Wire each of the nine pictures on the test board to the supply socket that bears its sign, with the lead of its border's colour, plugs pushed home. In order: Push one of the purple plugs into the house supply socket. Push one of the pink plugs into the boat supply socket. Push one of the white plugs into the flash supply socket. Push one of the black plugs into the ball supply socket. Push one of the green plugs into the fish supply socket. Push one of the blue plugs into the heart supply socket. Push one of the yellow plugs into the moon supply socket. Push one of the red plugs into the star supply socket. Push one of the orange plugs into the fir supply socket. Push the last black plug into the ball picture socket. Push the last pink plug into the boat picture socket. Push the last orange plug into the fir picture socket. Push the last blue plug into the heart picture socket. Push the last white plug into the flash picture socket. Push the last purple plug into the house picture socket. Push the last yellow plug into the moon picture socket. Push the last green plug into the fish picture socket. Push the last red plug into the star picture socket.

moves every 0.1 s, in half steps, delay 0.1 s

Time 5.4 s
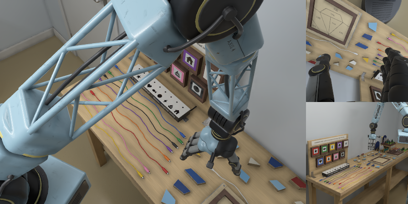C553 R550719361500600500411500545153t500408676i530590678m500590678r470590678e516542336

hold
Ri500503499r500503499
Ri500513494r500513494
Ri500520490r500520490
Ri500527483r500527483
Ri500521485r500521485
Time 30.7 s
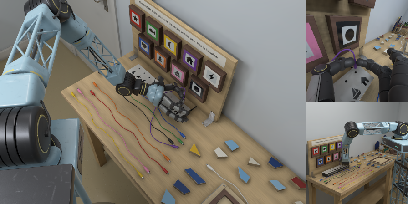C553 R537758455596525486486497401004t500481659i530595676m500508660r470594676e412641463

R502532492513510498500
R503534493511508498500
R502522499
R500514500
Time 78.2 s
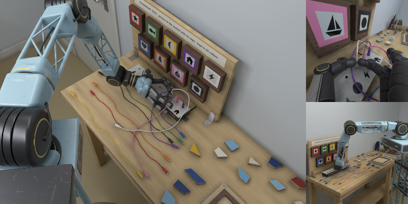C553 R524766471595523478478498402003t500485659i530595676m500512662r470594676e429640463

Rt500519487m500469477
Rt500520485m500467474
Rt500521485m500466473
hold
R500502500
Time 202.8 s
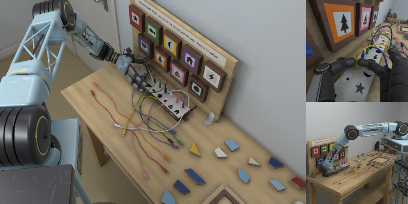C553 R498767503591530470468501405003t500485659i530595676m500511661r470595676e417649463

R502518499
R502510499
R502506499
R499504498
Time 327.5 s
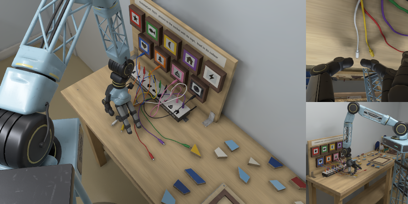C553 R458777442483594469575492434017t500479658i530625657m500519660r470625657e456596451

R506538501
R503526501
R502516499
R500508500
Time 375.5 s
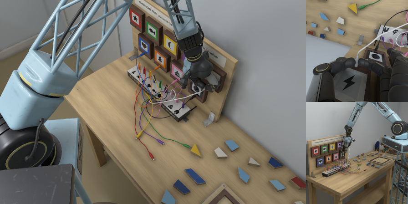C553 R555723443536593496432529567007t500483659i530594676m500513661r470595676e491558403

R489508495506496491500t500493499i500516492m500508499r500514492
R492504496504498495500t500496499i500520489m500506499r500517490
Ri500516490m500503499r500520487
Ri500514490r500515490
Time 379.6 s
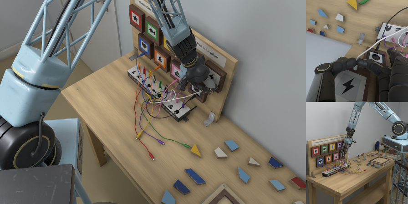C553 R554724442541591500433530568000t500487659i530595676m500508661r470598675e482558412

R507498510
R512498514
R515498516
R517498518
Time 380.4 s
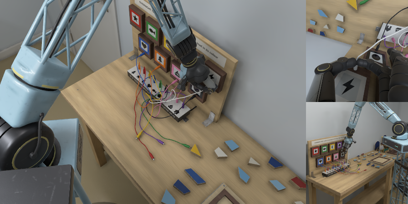C553 R554724442541591500433530568000t500487659i530595676m500508661r470598675e482558412

hold
hold
Rt500520486r500499500
Rt500514489i500507497m500478483r500506496
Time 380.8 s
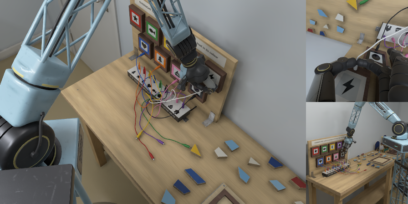C553 R554724442541591500433530568000t500487659i530595676m500508661r470597676e482558412

Rt500502496i500520489m500496494r500516490
Rt500493499i500522486m500509499r500521487
R501498502t500491499i500520486m500512500r500520486
Rt500491501i500513490m500512502r500513490
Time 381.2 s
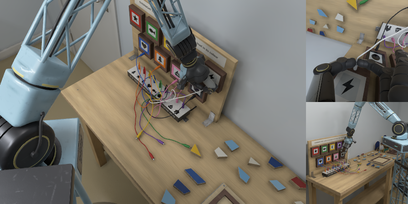C553 R554724442541591500433530567009t500483657i530618663m500514659r470618663e482558412

Rm500505501
Rt500498500
Rt500505500m500498500
R498498501t500507500m500495500
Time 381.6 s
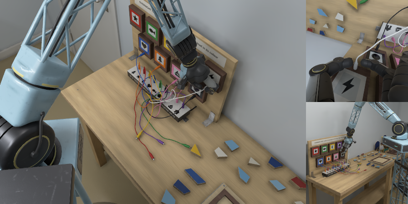C553 R554724442541591501432530567016t500480658i530625657m500519660r470624657e482558412

R498494501m500495500
Rt500504500m500495500
Rt500503500m500495500
Rt500498500m500495500
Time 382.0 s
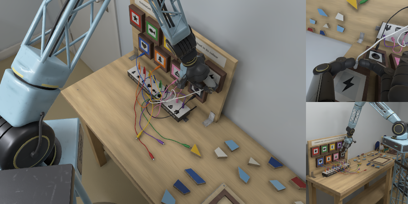C553 R554724442541591501432530567005t500484658i530625657m500512660r470624657e482557412

Rm500495500
Rm500495500
Rt500502499m500498498r500499500
Rt500504498i500497502m500497497r500495504
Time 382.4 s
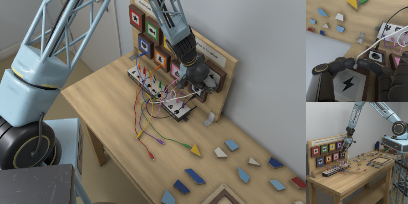C553 R554724442541591501432530567003t500482658i530625657m500509660r470624658e482557412

Rt500506498i500495504m500495497r500493506
Ri500495504m500494497r500495504
Rt500506498i500493506m500493496r500494505
R499500503m500492495
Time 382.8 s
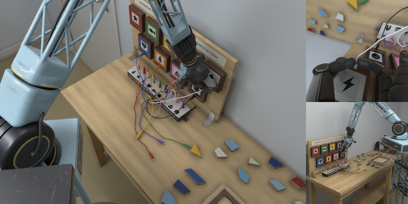C553 R554723442541591501433530567003t500484658i530618662m500510660r470617663e482557412

R503500505t500506497i500496503m500491495
R507500507i500499500m500490494r500498501
R510502508t500507496m500489494r500498501
R512502511t500508496i500498501
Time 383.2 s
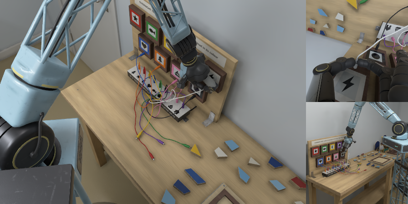C553 R554724443541591500433530567003t500484658i530614665m500510660r470613666e482558411

Rm500488493r500499501
hold
R506500506t500509495i500498502m500487492r500498501
R501500502
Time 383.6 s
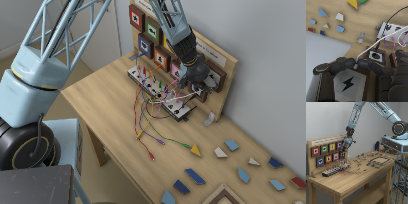C553 R554723443541591500433530567003t500484658i530612666m500510660r470612667e482558411

R498502501t500510494i500497502m500485491r500498501
hold
Rt500511493m500484490r500498501
R500500500t500512493i500498501r500498502
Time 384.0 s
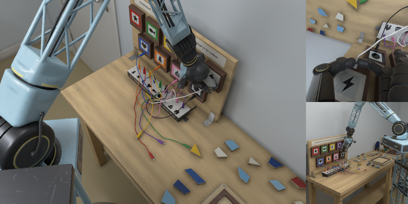C553 R554723443541591501433530567003t500484658i530609669m500510660r470610668e482558412

Rt500509495i500499501m500487493r500499501
Rt500503499i500501500m500495498r500501500
Rt500499500m500501500r500501499
hold
Rt500498500m500502500
Rm500502500
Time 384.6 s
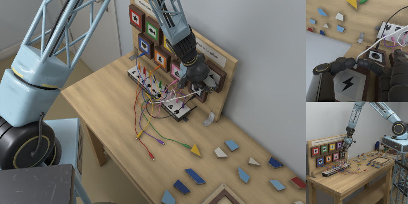C553 R554723443541591501432530567004t500483658i530610669m500511660r470610668e482557412

R500500500t500496500m500504500
Rt500494499i500506495m500508500r500507495
Rt500496499i500509493r500511493
Rt500499499i500511491r500511492
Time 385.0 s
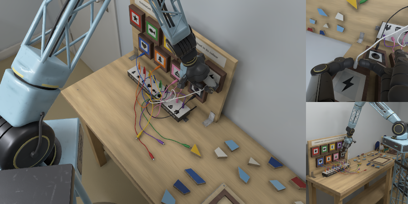C553 R554724443541591501432530567016t500478658i530615665m500517660r470616664e482558412

Ri500509493r500508494
Ri500506495
Ri500503497r500503498
Rt500500501
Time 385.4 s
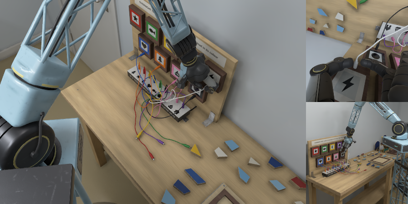C553 R554724443541591501432530567017t500479657i530623658m500519660r470624658e482558412

R499500498i500501499
R496498498r500501499
R494494499
R489486498r500502498
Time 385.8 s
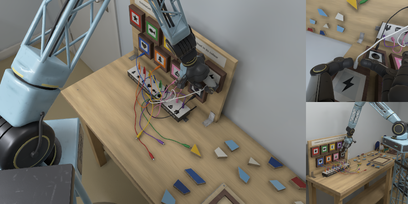C553 R554723442541591501432530567018t500479658i530624657m500519660r470623658e481557412

R482478495e491478482
R471464488500502500500e482466473
R455456479501506502500
R434452465502512503500
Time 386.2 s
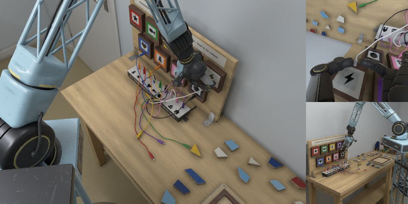C553 R546715439541591500434529569018t500479658i530624657m500519660r470623659e477550407

R417456452504518507500
R404470439507524510500
R398486429508532512500
R393506425508540512500
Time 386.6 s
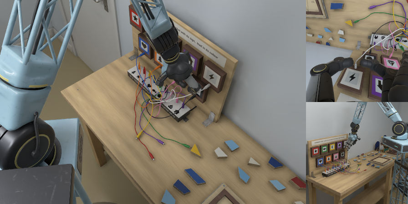C553 R529710428536593499444523580018t500479658i530624657m500519660r470623659e466540400

R392522428506546513500
R400538432505552511500e471504524
R414550439506556508500e473520549
R432560456505558504500e469540576
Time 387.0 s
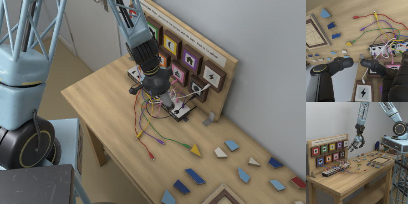C553 R507718413527596492479514597018t500479658i530624657m500519660r470623659e457540406

R447564470503556501500e466554587
R456570477503558498500
R462576475504562495500
R464580471504564492500
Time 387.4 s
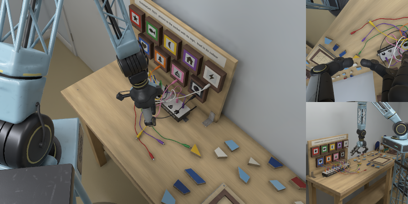C553 R499730408524596484517512598018t500479658i530624657m500519660r470623659e449553425

R465582468504562492500
R472584466502554492500
R487588466500546493500
R512588485502536492500
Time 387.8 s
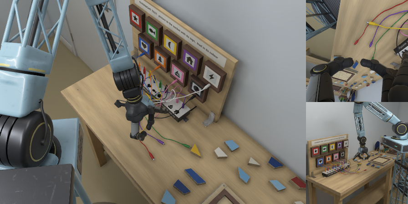C553 R494748401522594476554508583018t500479658i530624657m500519660r470623659e447573442

R535582510504526492500
R553572537508516490500
R564560553509510489500
R558546555511504491500
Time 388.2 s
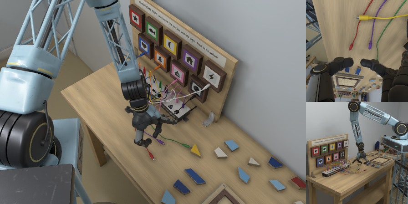C553 R504763407525594476567501575018t500479658i530624657m500519660r470623659e452591450

R543532543509502492500
R525520524
R511512512503500498500
hold
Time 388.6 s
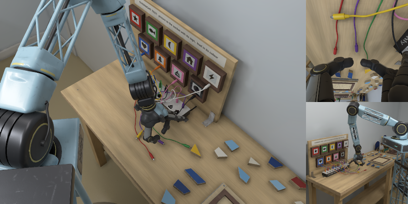C553 R510768413528594479568496574018t500479658i530624657m500519660r470623659e454596451

hold
hold
hold
hold
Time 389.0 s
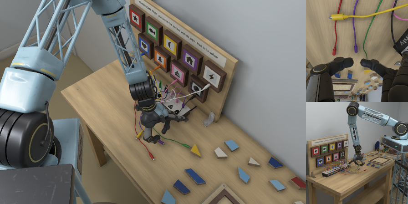C553 R510769413528594480567496574018t500479658i530624657m500519660r470623659e453597452

R496512501500496500500
R492526503502492499500
R487542506502490499500e459560529
R486550507502488499500e452572532
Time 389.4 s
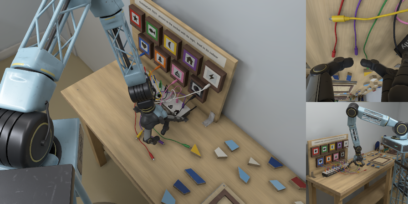C553 R508775414529594482563495577018t500479658i530624657m500519660r470623659e449603455

R489548505500490500500e466562525
R493540504e478548517
R498528501502498499500e494532509
R500518500e496522505
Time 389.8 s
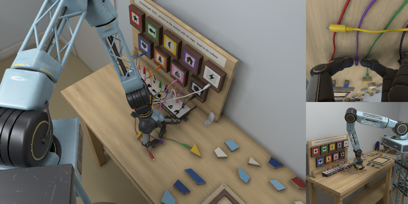C553 R507782415530594483560495579018t500479658i530624657m500519660r470623659e445614459

R500508500
hold
R501504502500500500500
hold
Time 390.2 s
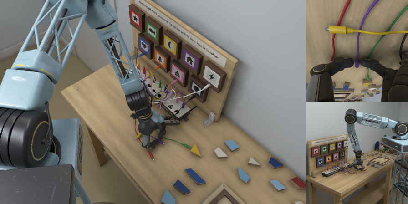C553 R507782414530594483560495580017t500479657i530624657m500519660r470623659e445614459

hold
Rt500500501m500498500r500502498
Rt500504501m500495500
hold
Rm500495500
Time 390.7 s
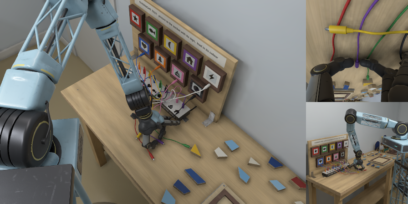C553 R507782414530594483560495580010t500482657i530624657m500515660r470622659e445614459

Rt500503501m500495500
Rt500503501m500495500
Rt500503501m500495500
Rt500500499m500497498
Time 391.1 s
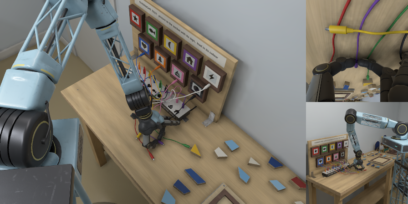C553 R507782414530594483560495580005t500484658i530624657m500512661r470622659e445614459

Rt500503498i500495504m500493496r500499500
Rt500504498i500493506m500492496r500497502
Rt500505498i500492506m500491495r500496503
Ri500492506r500498501
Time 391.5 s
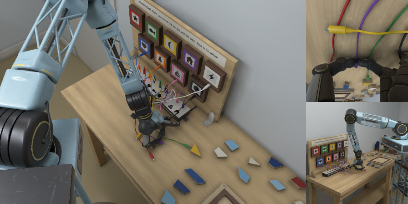C553 R507782415530594484560494580005t500483657i530621660m500511660r470615665e445614459

R500502500t500506498i500492506m500490495r500500499
R500496500t500506497i500492506m500489494r500501499
R500486500t500507497r500502499
R499470498t500508496i500492506m500488493r500502498
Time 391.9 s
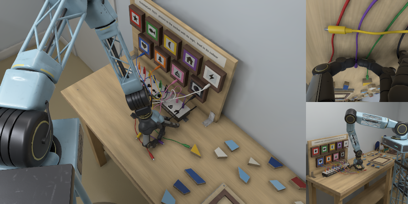C553 R507781415530594484560494580004t500483658i530614665m500511661r470610669e444613459

R499458498i500492505m500487492r500501499
R500468500t500506497i500492505m500489494r500498501
Rt500504498i500492505m500493496r500493504
Ri500492505
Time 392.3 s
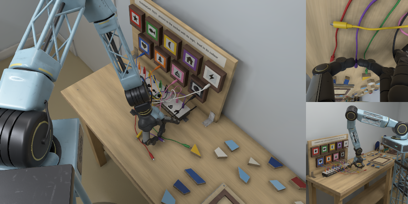C553 R507775415530594484560494580004t500483658i530605671m500511661r470606671e445607457

R500500500i500492504r500493504
Ri500491504r500494503
Rr500494503
hold
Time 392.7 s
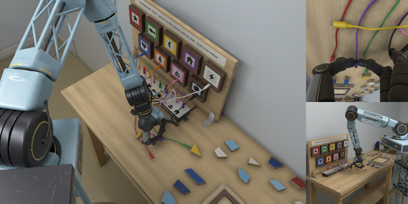C553 R507775415530594484560494580004t500483658i530596675m500511661r470599674e445607457

Rr500496502
R495496496t500507496i500502500m500489493r500499500
R488490489t500510495m500484491
R474480479i500500501r500499500
R459470467i500497501m500484490
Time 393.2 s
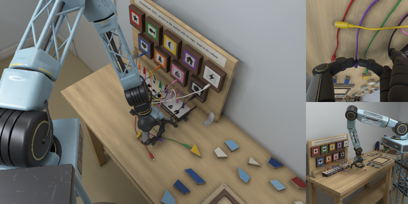C553 R505773413530594484560495580004t500484658i530599675m500511661r470597675e442605457

R442460457i500497501m500483490r500498501
R431452447t500511494m500482489
R430448448t500513492i500497501m500479486
R437448455497496499500t500516490m500476483
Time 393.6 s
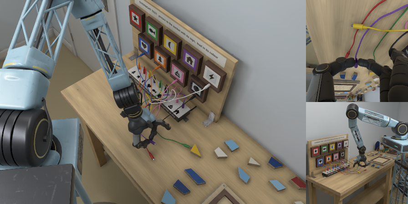C553 R492764403530594484560494579004t500484658i530600674m500511661r470595676e429600457

R453446480496492501500m500474482
R473442506497486502500t500517489i500496502r500501499
R496436534495478503500i500496502m500473481r500503499
R514430551492472503500t500518489i500497502m500472480
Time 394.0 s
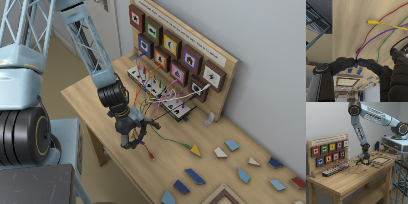C553 R486752403531594485553496585004t500484658i530601673m500511661r470596675e421587452

R528426563491466501500t500518488m500471479r500503499
R532422563491462501500t500517489i500497502m500473481r500498501
R533424557489454502500t500518489i500497501m500472480
R534430554488448501500t500520487i500497501m500470477r500497501
